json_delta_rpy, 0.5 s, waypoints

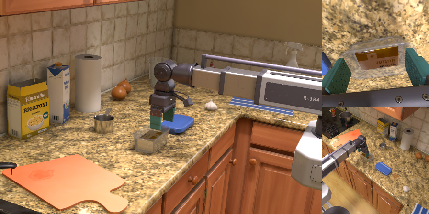R 623 24 105, 0 0 -100, 0 100 0, 94. Base. Camera 17 1394 649, 39 -87 -31, -90 -43 7

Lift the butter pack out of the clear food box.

{"arm": {"position": {"x": 35.7, "y": -6.5, "z": 16.6}, "rotation": {"roll": 3.6, "pitch": -25.1, "yaw": -1.2}}, "base": {"forward": 0.0, "left": -0.1, "turn_left": 0.0}}
